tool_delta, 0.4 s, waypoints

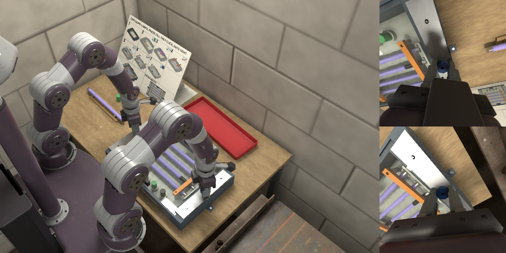R 44 1155 713, 0 100 0, 26 0 -96, 28. L -230 1156 998, 0 100 0, -26 0 97, 27. Base. Camera 1241, -1 75 66, 100 1 0

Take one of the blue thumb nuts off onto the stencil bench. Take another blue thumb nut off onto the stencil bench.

R500521485500500538489 L533530490500500530490 B500500500
